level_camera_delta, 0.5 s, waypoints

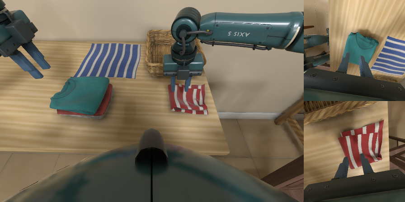R 97 361 342, 8 100 -1, 100 -8 -6, 34. L -293 244 297, 14 99 -1, 4 1 100, 28. Base. Head 0 52. Camera 425, 0 79 62, 100 0 0

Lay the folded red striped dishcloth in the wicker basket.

R477507504500500495503 L500500500500500500500 B500500500 E501500
